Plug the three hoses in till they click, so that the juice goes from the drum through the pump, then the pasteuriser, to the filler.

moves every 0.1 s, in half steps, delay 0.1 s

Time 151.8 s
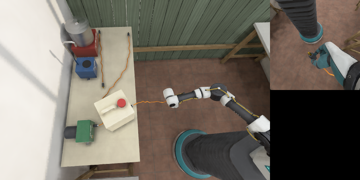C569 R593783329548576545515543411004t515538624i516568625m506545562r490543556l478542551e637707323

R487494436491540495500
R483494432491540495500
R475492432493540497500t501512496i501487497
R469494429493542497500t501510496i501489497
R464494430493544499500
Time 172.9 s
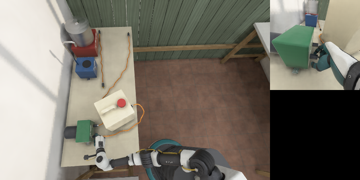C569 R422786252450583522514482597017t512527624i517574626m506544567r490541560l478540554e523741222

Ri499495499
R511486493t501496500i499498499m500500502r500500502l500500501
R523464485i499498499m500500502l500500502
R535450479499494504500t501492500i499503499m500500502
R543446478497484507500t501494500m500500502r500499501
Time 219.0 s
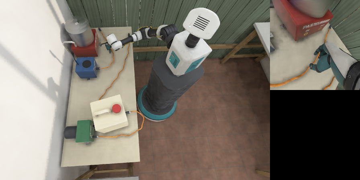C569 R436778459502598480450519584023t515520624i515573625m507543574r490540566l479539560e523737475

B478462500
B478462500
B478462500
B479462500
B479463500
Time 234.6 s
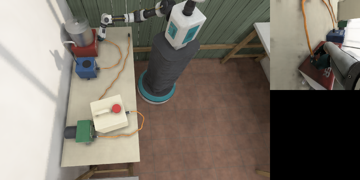C569 R407786499437577501524521405002t521537623i516564626m506545563r490543556l478542551e508736522

hold
hold
R493494497500508503500
R501496493500514503500
R505496494500514503500
R509494495500512503500
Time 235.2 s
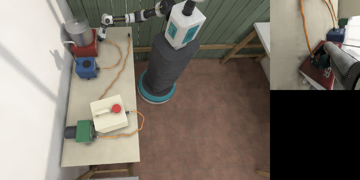C569 R408786498436577505519521404003t520536623i516563625m506545563r490543556l478542551e510737523

Rt501533484i506464482
hold
R505494497
Rt503534483i506465482
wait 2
Rt501519493i502481493
Rt499500500i500499500
Rt500498500i500502500
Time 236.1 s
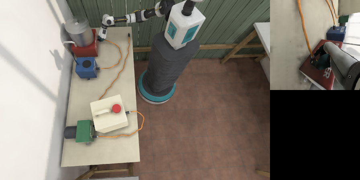C569 R408786498436576507515521403005t518534624i515563625m506545563r490543556l478542551e512738525

Rt500496500i501504500
Rt499491500i500508500m500500502r500499502l500499501
Rt498490500m500497504r500500504l501497503
Rt498493501i500503500m500499509r500499505l501498505
Rt498498500m500499507r500497505
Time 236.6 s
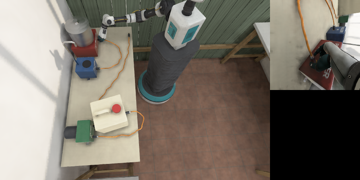C569 R409785498436576507515521403018t517524624i515571626m506543566r490543559l478539553e512738525

Rm500501506r500497504l500500502
Rt499501500i499499500m500500502r500498503l500501503
Rm500500502
Rm500500502r500500502l500500503
hold
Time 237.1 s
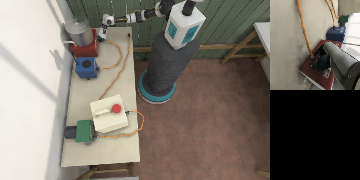C569 R408786498436576507515521403018t515523624i515571626m506543573r490540564l479540558e512738525

Rm500501501
Rr500501501
R510482500t500498500i500501500
R523458500
R537446502500508500500t500497500i500502500
R549450503500522500500
R552468503499534502500
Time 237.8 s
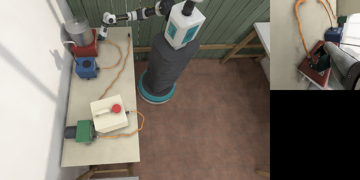C569 R412779499436577509512522403021t515521624i515572626m506544574r490540566l478539559e516736532

R548492500499544502500
R546506501499550502500
R543510501500552503500
R544510502500552503500
R547510505500552503500
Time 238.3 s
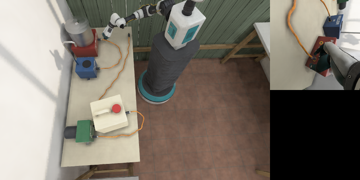C569 R425777501444576533473521406023t515520624i515573626m506544574r490540566l478539559e529737541

R554510510502552501500
R560508515502552501500
R566508517503552503500
R569510519503550503500
R574510523502550501500
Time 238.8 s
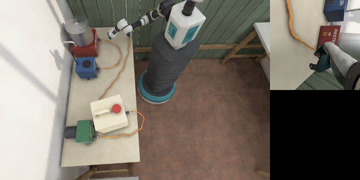C569 R441780505464575555433520429023t515520624i515573626m506544574r490540566l478539559e541748535

R577510526503550500500
R581510529503550500500
R586510530503548500500
R586510530503548500500
R585510532504548498500
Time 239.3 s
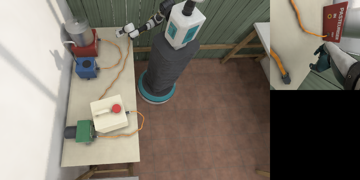C569 R463783513491574566408520466023t515520624i515573626m506544574r490540566l478539559e555753530

R579510530504544498500
R565508524503536500500
R543504517501524498500
R521500506501512498500
hold
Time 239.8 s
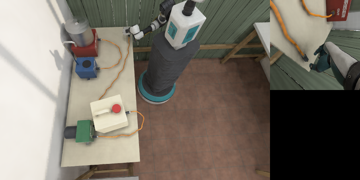C569 R482786520514573566402520500023t515520624i515573626m506544574r490540566l478539559e566754530

hold
hold
hold
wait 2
R497500497
R495500496
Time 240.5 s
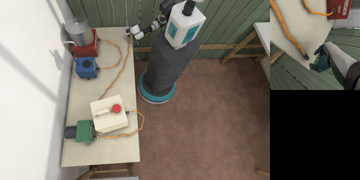C569 R483786521516573567402520501023t515520624i515573626m506544574r490540566l478539559e566754529

hold
hold
hold
R505514494501496498500
R508532491501492498500
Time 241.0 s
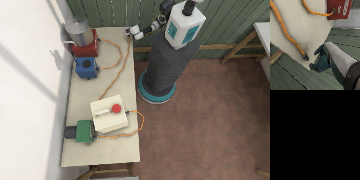C569 R482786520516573567402520501023t515520624i515573626m506544574r490540566l478539559e565754529

R506538492
R502534494
R500528497
R498520499
R500510497
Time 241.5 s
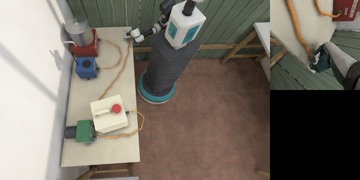C569 R483795520514572568402521498023t515520624i515572626m506544574r490540566l478539559e570757524

R501506498
Ri501502500
Rt500506500i501495500
hold
hold
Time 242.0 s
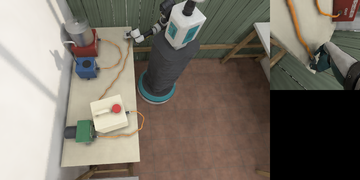C569 R483796519513573568402520498019t515523624i514570625m506544574r490540566l478539559e570757524

Rt500505500i501494500
Rt500504500i501494500
Rt500504500i501493500
Rt500504500i501492500
Rt500504500i501492500
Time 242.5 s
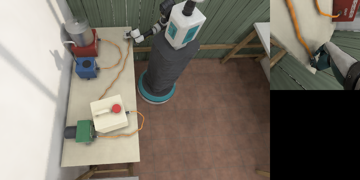C569 R483796519513573568402519498011t515529624i515567626m506544574r490540566l478539559e570757524

Rt500505500i501491499
Rt500503499i501493498
Rt501509497i502488496m500500498r500500498l501500499
Rt502515495i503483494m500500497r500500497l501500497
Rt502517495i503482494m500500497
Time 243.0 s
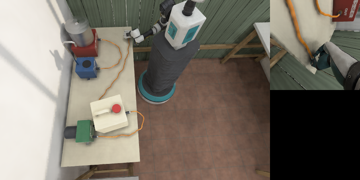C569 R483796519513573568402520498007t515531624i515562626m506544573r490540565l479539559e570757524

Rm500500497r500500497
Rt502516495m500500497r499500497l500500498
Rm500500497l500500498
Rm500500497r500500497l500501498
R501490498
R495468496m500500497r500501497l500501498
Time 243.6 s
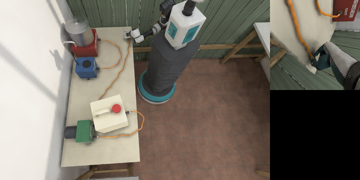C569 R483796519513573568402520498006t515532624i515562626m506544568r490540560l479540554e570757524

R480448489498494499500t501514496i502486496m500500497l500501498
R463444478500486500500t500509497i501491497m500500497r500501498l500501498
R446454465501478498500t500508498i501492498m500501498r500501499
R432468451500470500500r500502499
R424480444500464500500
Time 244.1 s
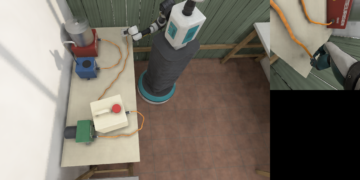C569 R474785515506573569403521486007t516531624i515562626m507545564r490542557l478541552e563757524

R425486443500462500500t500510497i501490497
R428486442500460500500t501512497i502489497
R436490446500460500500t501513496i502487496m500500499
R444494445499458502500t501515495i502486495
R453496447499458502500t501516495i502484495r499500499l500500499
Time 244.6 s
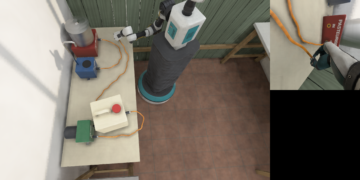C569 R454782500482572567414522453007t515531624i515562626m507545563r490543557l478541552e552761512

R460498450499460502500t502517495
R465500451500460500500i503484495
R468502451500460500500
R468504451498460499500
R466504452497460500500
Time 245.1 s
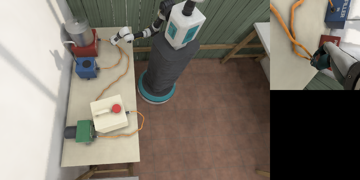C569 R443783486459572555438522425007t516532624i516562626m507545563r489543556l478541551e546762508

R466502452499460502500
R466502452500460500500
R466502452500458500500
R467502455498460499500
R467504458498462499500
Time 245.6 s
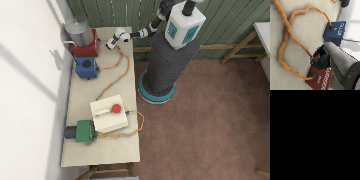C569 R432784473441572536470522407007t516532624i516562626m507545563r489543556l478541551e539761505

R467506461500464500500
R468508464500464500500
R471508466500468500500
R474506472500472500500
R483504479498480499500
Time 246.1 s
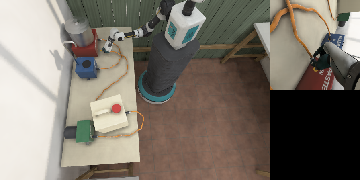C569 R423787463433573516500522402007t516532624i516562626m507545563r489543556l478541551e528758502

hold
R500496497500498500500t501512496i501488496
Rt500507498i500492498
Rm500500501r500500501l501500501
Rt500508498
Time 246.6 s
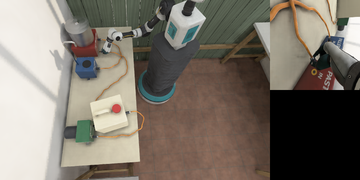C569 R421788461433573512507522403007t516531624i515562626m507545563r489543556l478541551e525756500

hold
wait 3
R504496501
hold
hold
R503496500
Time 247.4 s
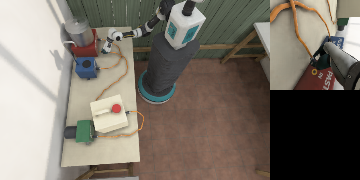C569 R422788461433573512507522403008t516531624i515562626m507545564r490543557l478541552e525756501

hold
R502496501t500510497i501490497m500499501
R494492513t500513496i502487496
R486488527m500500499
R481488533t500514496i502486496r500501499
R481490531l500500499
R483494517500502500500
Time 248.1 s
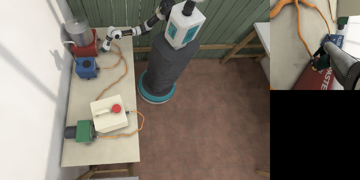C569 R419786466433573512507522403007t516532624i515562626m507545563r490543557l478541552e522754505

R488496503
R489500494
R489500494
R491500495
R493496497
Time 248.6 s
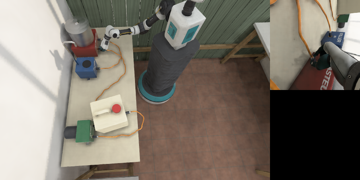C569 R415787468433573512506522403007t516532624i515562626m507545563r490543556l478541551e519753504

R493494499500500497500t500515496i503484495
R493492502501500496500t499518494i503482493
R493492502501500496500t499520493i504479492
R493490502t499522492i504476491
R493490502500500497500t499525490i504474489
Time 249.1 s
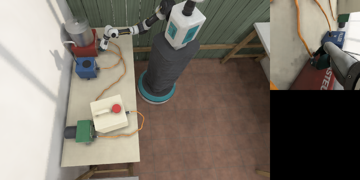C569 R414787468435575512507522403006t518532624i516562626m507545563r490543556l478541551e517751503

R493492502501500496500t499527489i503472488
R493494502501498498500
R493494499500496500500t500527489
R492494501
hold
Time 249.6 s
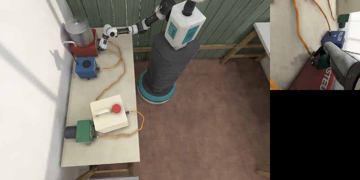C569 R413786468437577511509522403005t516533624i515561626m507545563r490543556l478541551e515750503

hold
hold
hold
R492494501500496503500t502534483i507465482
R489492501500492503500t503536482i508463480
R486492502502492501500
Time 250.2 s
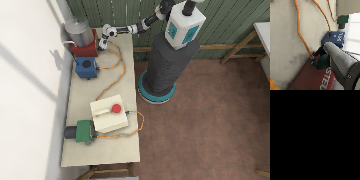C569 R412786468437577510511521403005t517533624i515561626m507545563r490543556l478541551e514750503

R483494502502492501500
R483494502500494503500
hold
Rt499535483
hold
hold
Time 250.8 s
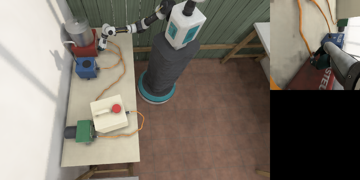C569 R412786468437577506517521404004t519534624i515562626m507545563r490543556l478541551e512748503

R483494502500498503500
R480494502500496503500
R478492502500494503500t501535483
R475492503500494503500
R475494503502496504500
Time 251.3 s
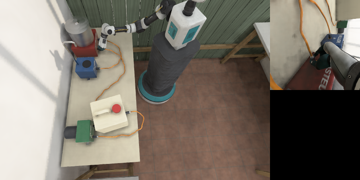C569 R411785468437577503520521404004t520534624i515562626m507545563r490543556l478541551e511747503

hold
R485496503
hold
hold
R493498499500508503500
R503500497500516503500
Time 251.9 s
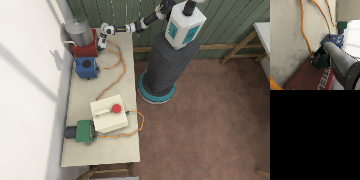C569 R410785468437577503521521405004t521535624i515562626m507545563r490543556l478541551e510746503

R508500496500516503500
R510498498500512503500
R510498498
R508496499
hold
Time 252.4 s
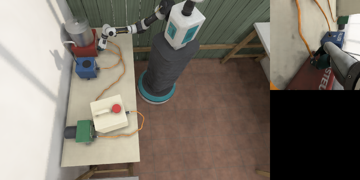C569 R411786468436576509512522403005t518533624i515561626m507545563r490543556l478541551e513749503

Rt504536482
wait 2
Rt502519493i504480493
Rt499500500i500499500
Rt500498500i500502500
Rt500496500i499504500
Rt499491499i499509499m500500502r500499502l500499501
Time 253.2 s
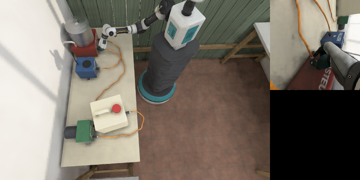C569 R411786468436576509512522403008t518531625i515563626m507545563r490543556l478541551e514749503

Rt498491500i499509499m500497504r500498506l501497503
Rt498494500i500505499m500499507r500499504l501498505
Rt498499500i501500500m500500506r500497504
Rm499500506r500498504
Ri500499500m499500505r500499505l500501503
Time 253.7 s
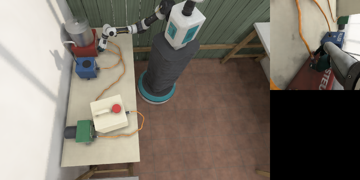C569 R412786468436576509512522403020t516522624i515572625m507543569r490541561l479539555e514749503

hold
Rl500500502
Rl500500501
hold
Rl501500501
R510482500t500498500i500501500
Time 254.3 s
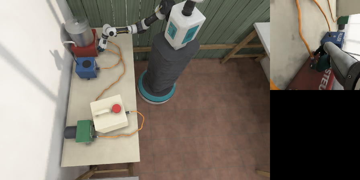C569 R412786468436576509512522403019t515523624i515571625m506543574r490540566l478540559e514749503

R524458502
R540440501501500498500t500497500i500502500
R550434502
R560432502501502496500
R572434504501502493500
